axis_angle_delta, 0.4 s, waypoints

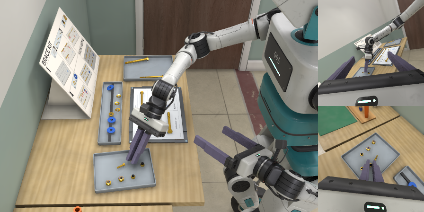R 606 78 31, 43 42 -80, 70 -72 0, 12. L 364 163 214, 60 -80 -7, -77 -55 -33, 128. Camera 619 926 1017, -9 -75 -66, -100 10 2

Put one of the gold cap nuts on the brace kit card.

right position: 0.0 -0.1 3.1; rotation: -0.33 0.00 -0.94 0.1; gripper: 0.0
